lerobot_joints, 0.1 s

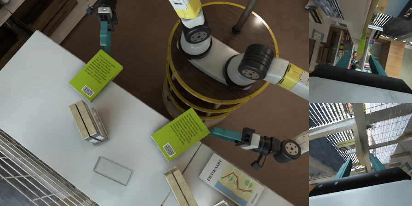R joints 44 12 -30 126 77 102 -56, 421 -382 11, 82 57 0, 0 0 -100, 59. L joints -82 -77 -74 127 2 41 14, 462 158 13, 33 -95 0, 0 0 100, 59. Camera 680 49 939, -19 -14 -97, -57 82 -1
{"right_j1.pos": 43.7, "right_j2.pos": 11.8, "right_j3.pos": -30.0, "right_j4.pos": 125.7, "right_j5.pos": 77.4, "right_j6.pos": 102.5, "right_j7.pos": -56.4, "right_grip.pos": 53, "left_j1.pos": -81.7, "left_j2.pos": -76.9, "left_j3.pos": -74.2, "left_j4.pos": 127.4, "left_j5.pos": 1.6, "left_j6.pos": 41.0, "left_j7.pos": 13.9, "left_grip.pos": 54}

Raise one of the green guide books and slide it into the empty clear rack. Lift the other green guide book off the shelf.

{"right_j1.pos": 40.6, "right_j2.pos": 10.9, "right_j3.pos": -28.1, "right_j4.pos": 126.9, "right_j5.pos": 80.5, "right_j6.pos": 98.7, "right_j7.pos": -55.9, "right_grip.pos": 49, "left_j1.pos": -84.3, "left_j2.pos": -73.0, "left_j3.pos": -76.5, "left_j4.pos": 129.3, "left_j5.pos": 7.4, "left_j6.pos": 36.0, "left_j7.pos": 8.2, "left_grip.pos": 46}
